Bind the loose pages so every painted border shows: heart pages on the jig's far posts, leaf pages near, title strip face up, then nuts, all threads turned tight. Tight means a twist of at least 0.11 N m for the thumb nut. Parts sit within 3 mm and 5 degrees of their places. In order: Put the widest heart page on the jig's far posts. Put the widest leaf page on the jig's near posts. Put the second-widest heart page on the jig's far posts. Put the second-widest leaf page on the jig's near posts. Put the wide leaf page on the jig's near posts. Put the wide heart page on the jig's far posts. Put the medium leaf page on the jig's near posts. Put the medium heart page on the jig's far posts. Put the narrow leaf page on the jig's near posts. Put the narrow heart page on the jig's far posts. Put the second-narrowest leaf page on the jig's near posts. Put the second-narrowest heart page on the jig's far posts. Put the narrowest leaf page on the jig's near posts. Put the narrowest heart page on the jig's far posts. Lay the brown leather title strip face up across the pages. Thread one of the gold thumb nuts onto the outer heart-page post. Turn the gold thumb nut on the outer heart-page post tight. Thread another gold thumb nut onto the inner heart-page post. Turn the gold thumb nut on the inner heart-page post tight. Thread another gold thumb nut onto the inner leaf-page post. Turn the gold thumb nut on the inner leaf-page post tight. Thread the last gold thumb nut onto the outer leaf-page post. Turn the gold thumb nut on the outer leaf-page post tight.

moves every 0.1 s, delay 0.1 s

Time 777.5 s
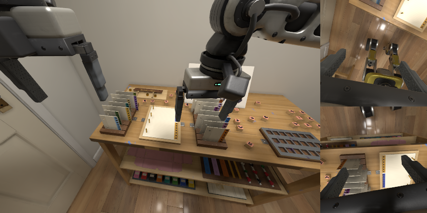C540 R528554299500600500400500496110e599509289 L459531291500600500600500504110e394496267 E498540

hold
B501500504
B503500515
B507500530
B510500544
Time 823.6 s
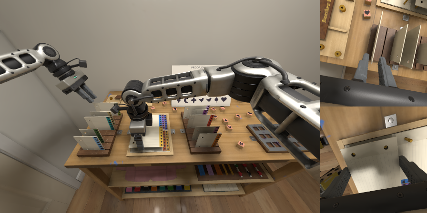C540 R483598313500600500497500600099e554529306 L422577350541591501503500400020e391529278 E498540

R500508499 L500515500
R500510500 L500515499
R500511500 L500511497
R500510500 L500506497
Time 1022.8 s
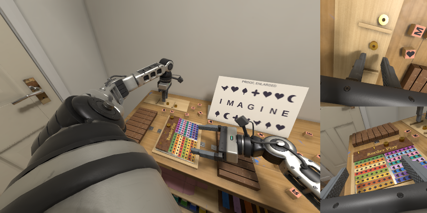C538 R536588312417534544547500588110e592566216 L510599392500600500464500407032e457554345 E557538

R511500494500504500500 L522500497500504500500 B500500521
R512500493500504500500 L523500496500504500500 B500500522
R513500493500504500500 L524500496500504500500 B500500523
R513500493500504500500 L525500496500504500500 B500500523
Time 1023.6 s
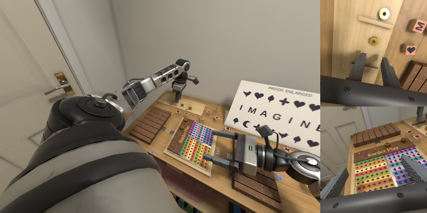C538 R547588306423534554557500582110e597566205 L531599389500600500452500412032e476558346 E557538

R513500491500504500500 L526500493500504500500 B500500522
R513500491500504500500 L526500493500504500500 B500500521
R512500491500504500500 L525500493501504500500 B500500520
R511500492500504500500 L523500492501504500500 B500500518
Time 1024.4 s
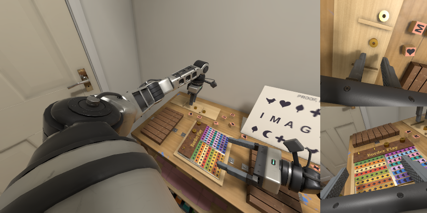C538 R558588299431534564568500574110e601566192 L552599383500600500442500419032e494557343 E557538

R507500493500503500500 L515500494500502500500 B500500510
R507500494500503500500 L514500494500502500500 B500500508
R506500495500502500500 L512500495500502500500 B500500507
R504500497 L509500497500502500500 B500500504
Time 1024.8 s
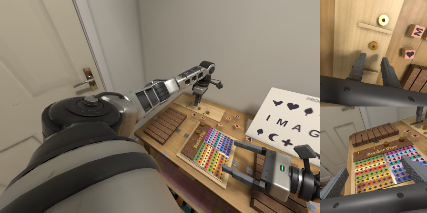C538 R561588296433534566570500571110e601565188 L559599380500600500439500421032e499556341 E557538

R503500497500501500500 L507500497500502500500 B500500502
R503500497 L506500497
R502500498500501500500 L504500498
R501500499 L503500499
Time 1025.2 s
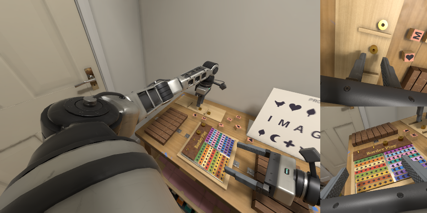C538 R562588295434534567571500570110e602565186 L562599379500600500437500422032e502555340 E557538

hold
hold
L503505498500501500500
L505511497500502500500
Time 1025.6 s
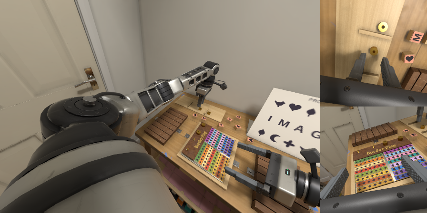C538 R562588294435534567572500570110e602565185 L562599379500600500437500422032e503555340 E557538

L504515498
L501515499
L500512499
L500508500
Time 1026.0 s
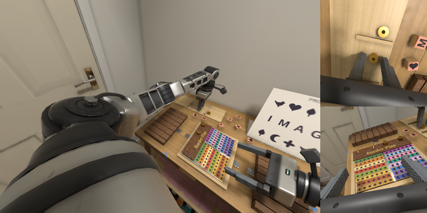C538 R562588294435534567572500570110e602565185 L564605378500600500436500423032e504557339 E557538

L500504500
hold
hold
L500500500500500500468
hold
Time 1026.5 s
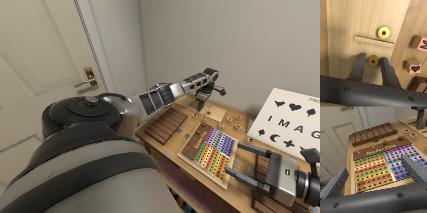C538 R562588294435534567572500570110e602565185 L564606378500600500436500423032e504558338 E557538

hold
hold
L500494500
L500483500
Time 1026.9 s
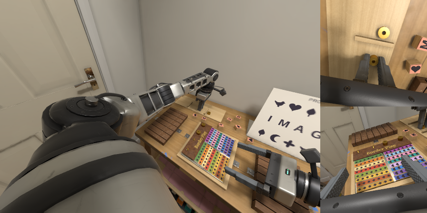C538 R562588294435534567572500570110e602565185 L564607378500600500436500423017e504558338 E557538

L498475495500496500500
L494475485500490500500
L490481478500485500500
L488490475500483500500
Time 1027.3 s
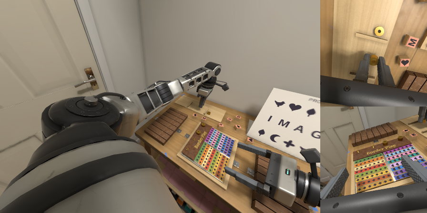C538 R562588294435534567572500570110e602565185 L563597375500600500442500419017e501557340 E557538

L489495474499482500500e480507504
L489497473499481500500e479500507
L488497473499481501500e479497507
L488498473499482501500e481496506
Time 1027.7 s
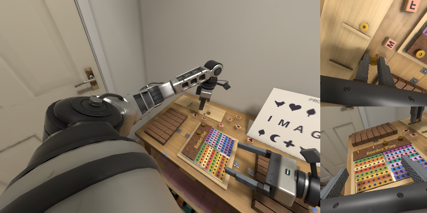C538 R562588294435534567572500570110e602565185 L558594364501600501466501406017e492560342 E557538

L489497473499482500500e482493506
L489497473499481500500e482491506
L489497473499481500500e484489506
L489497473499482500500e485488506
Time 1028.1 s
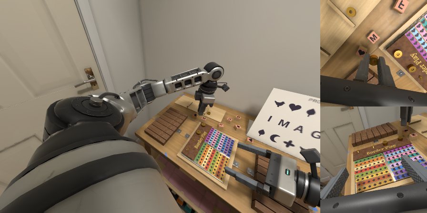C538 R562588294435534567572500570110e602565185 L553593352500600501493501400017e484558345 E557538

L489497473499482500500e487488505
L488497473499481500500e489493503
L488497473499481500500e492498501
L489497474500482500500e492495502
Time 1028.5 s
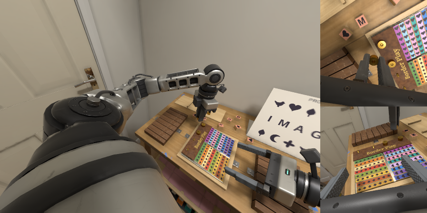C538 R562588294435534567572500570110e602565185 L548591341500600500517500402017e478553347 E557538

L489497474500482500500e494493502
L488497473499481501500e496497501
L489497473499481501500
L489497474500482500500
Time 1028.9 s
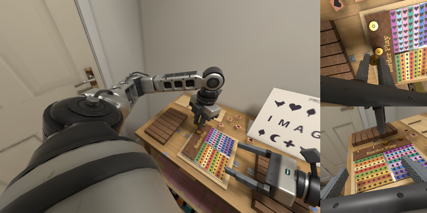C538 R562588294435534567572500570110e602565185 L543590328500600500547500412017e475551347 E557538

L491500479500485500500e498497501
L494505487499491500500e497495501
L498506494499496500500e497497501
L499504498
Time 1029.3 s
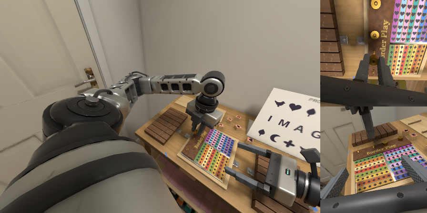C538 R562588294435534567572500570110e602565185 L539590319500600500565500424017e474551347 E557538

L500501499
hold
hold
L500506500
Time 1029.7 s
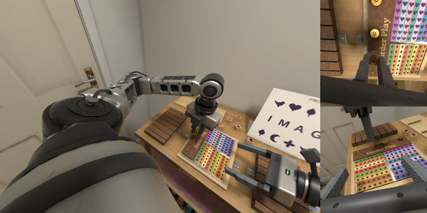C538 R562588294435534567572500570110e602565185 L539591318500600500566500425017e474550347 E557538

L500512500
L500514500
L500513500
L500510500
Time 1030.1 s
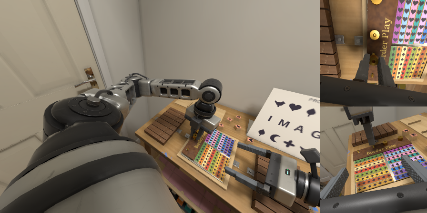C538 R562588294435534567572500570110e602565185 L539596318500600500566500425017e473552347 E557538

L500507501
L500505500
L500505500
L500504500
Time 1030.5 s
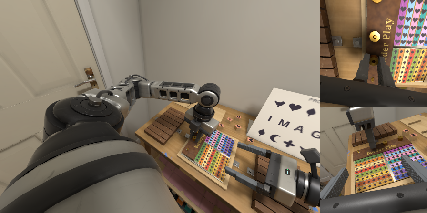C538 R562588294435534567572500570110e602565185 L539599318500600500566500425017e473553347 E557538

L500504500500503500500
L500502500500522500500
L500502500500543500500
L500502500500553500500
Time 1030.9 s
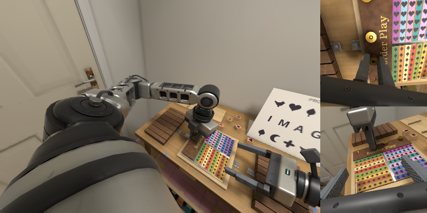C538 R562588294435534567572500570110e602565185 L539600319500600500547500412017e473553347 E557538

L500502500500555500500
L500502500500555500500
L500502500500554500500
L500502500500554500500e499493502
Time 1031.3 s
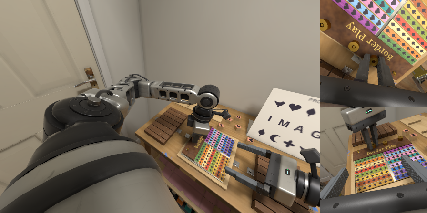C538 R562588294435534567572500570110e602565185 L539600319500600500468500405017e473552347 E557538

L500502500500555500500
L500502500500555500500
L500502500500555500500
L500502500500555500500
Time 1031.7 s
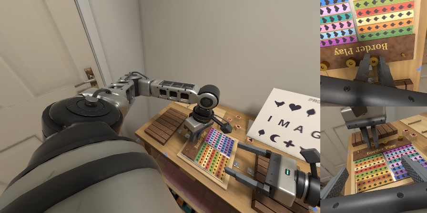C538 R562588294435534567572500570110e602565185 L539600319500600500409500459017e473550348 E557538

L500502500500555500500
L500502500500554500500
L500502500500554500500
L500502500500555500500
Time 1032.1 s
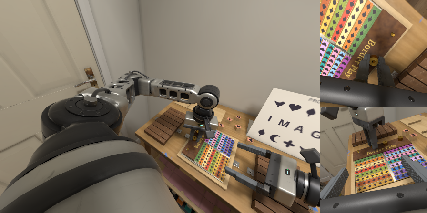C538 R562588294435534567572500570110e602565185 L539600319500600500408500539017e473549348 E557538

L500502500500555500500
L500502500500555500500
L500502500500555500500e501494501
L500502500500555500500
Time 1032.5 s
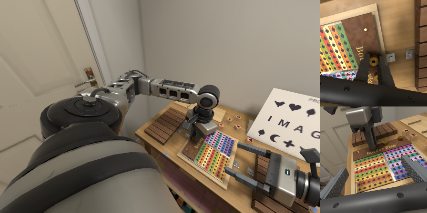C538 R562588294435534567572500570110e602565185 L539600319500600500466500594017e473549348 E557538

L500502500500551500500
L500502500500532500500
hold
hold
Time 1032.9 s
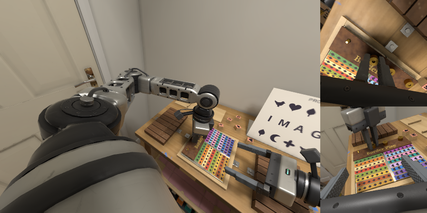C538 R562588294435534567572500570110e602565185 L539600319500600500524500597017e473547348 E557538

hold
L500502500500500500510
L500502500500500500509
hold
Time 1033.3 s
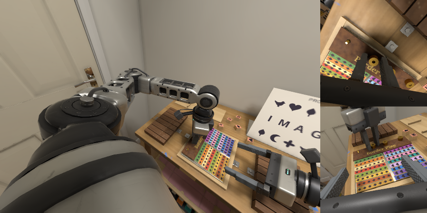C538 R562588294435534567572500570110e602565185 L538601318500600500524500597026e473547348 E557538

hold
L500499500500488500500
L500499500500466500500
L500500500500451500500
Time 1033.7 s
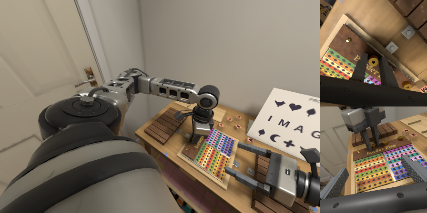C538 R562588294435534567572500570110e602565185 L539600319500600500510500599026e473547348 E557538

L500500500500446500500
L500500500500445500500
L500500500500445500500
L500500500500445500500e500500500
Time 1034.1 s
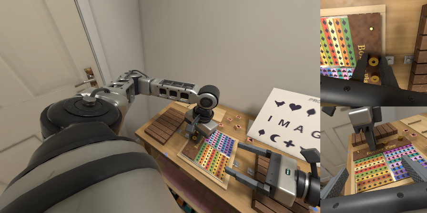C538 R562588294435534567572500570110e602565185 L539600318500600500434500575026e473549348 E557538

L500500500500445500500
L500500500500445500500
L500500500500446500500
L500500500500446500500
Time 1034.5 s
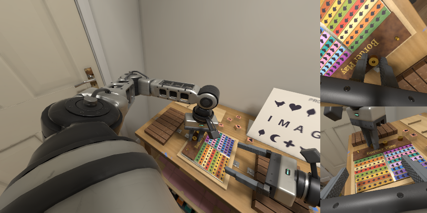C538 R562588294435534567572500570110e602565185 L539600319500600500400500502026e473549348 E557538

L500500500500445500500
L500499500500445500500
L500499500500445500500e501500500
L500500500500445500500
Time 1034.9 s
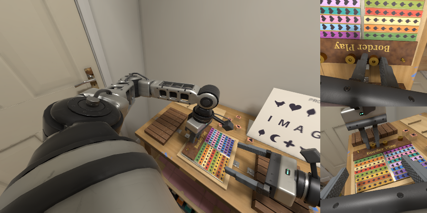C538 R562588294435534567572500570110e602565185 L539600318500600500431500427026e473551347 E557538

L500500500500445500500
L500500500499446500500
L500500500500446500500
L500500500500445500500
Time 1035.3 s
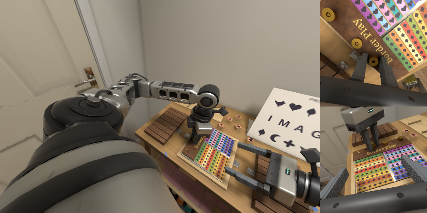C538 R562588294435534567572500570110e602565185 L539600319500600500507500400026e473552347 E557538

L500500500500445500500
L500500500500445500500
L500500500500446500500e499501500
L500500500500446500500
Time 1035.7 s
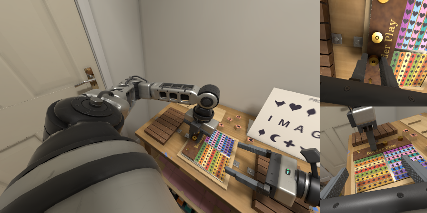C538 R562588294435534567572500570110e602565185 L539600319500600500579500438026e473554346 E557538

L500500500500445500500
L500500500500445500500
L500500500500445500500
L500500500500445500500
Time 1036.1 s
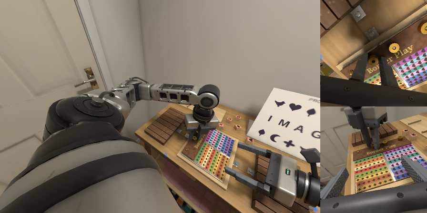C538 R562588294435534567572500570110e602565185 L539600319500600500599500517026e473556346 E557538

L500500500500445500500e500502499
L500499500500458500500
L500499500500480500500
hold
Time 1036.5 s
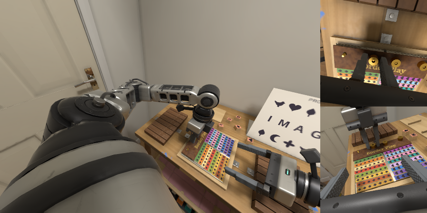C538 R562588294435534567572500570110e602565185 L539600319500600500566500575026e473557346 E557538

hold
L500500500500501500486
hold
hold
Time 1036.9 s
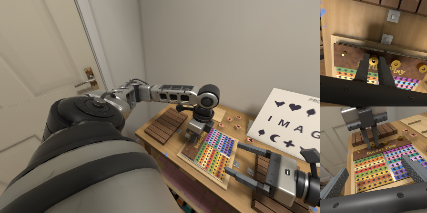C538 R562588294435534567572500570110e602565185 L539600319500600500565500576018e473557345 E557538

hold
L500500500500503500500
L500500500500523500500
L500500500500544500500
L500500500500553500500
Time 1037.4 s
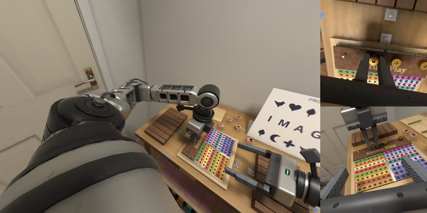C538 R562588294435534567572500570110e602565185 L539600319500600500575500566018e473557346 E557538

L500501500500554500500
L500501500500554500500
L500501500500555500500
L500501500500555500500e500493502
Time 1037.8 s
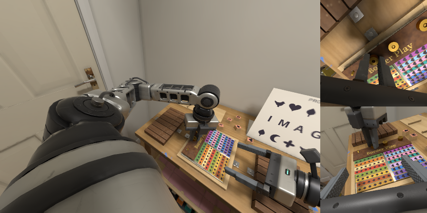C538 R562588294435534567572500570110e602565185 L539600319500600500600500490018e473556346 E557538

L500501500499555500500
L500501500499555500500
L500501500500554500500
L500501500500554500500
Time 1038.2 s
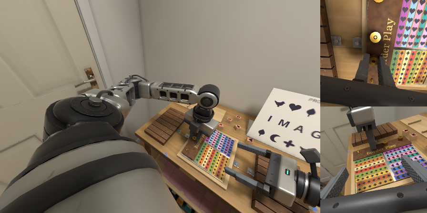C538 R562588294435534567572500570110e602565185 L539600319500600500560500420018e473553347 E557538

L500501500500555500500
L500501500500555500500
L500501500500555500500
L500501500500555500500
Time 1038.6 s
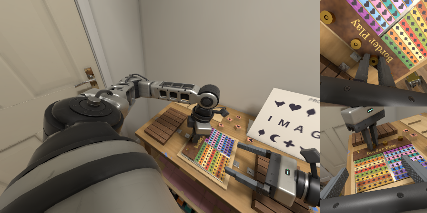C538 R562588294435534567572500570110e602565185 L539600319500600500481500402018e473552347 E557538

L500501500500554500500e499494502
L500501500500554500500
L500501500500555500500
L500501500500555500500
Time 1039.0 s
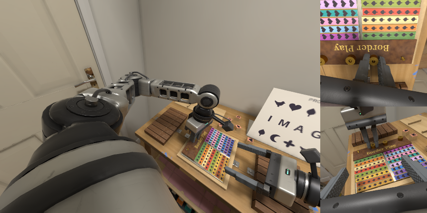C538 R562588294435534567572500570110e602565185 L539600319500600500415500448018e473550348 E557538

L500501500500555500500
L500501500500555500500
L500501500500554500500
L500501500500554500500
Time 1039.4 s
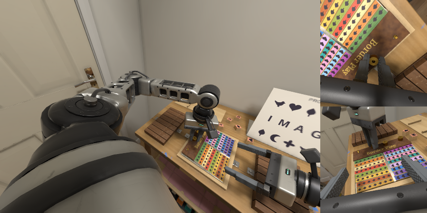C538 R562588294435534567572500570110e602565185 L539600318500600500404500528018e473549348 E557538

L500501500500555500500
L500501500500555500500e500494501
L500501500500555500500
L500501500500555500500
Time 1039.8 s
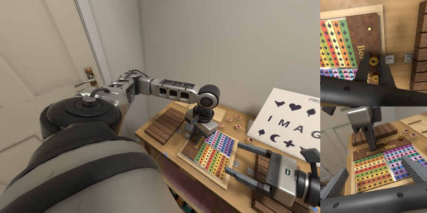C538 R562588294435534567572500570110e602565185 L539600318500600500456500590018e473548348 E557538

L500501500500551500500
L500501500500531500500
L500501500500511500500
hold
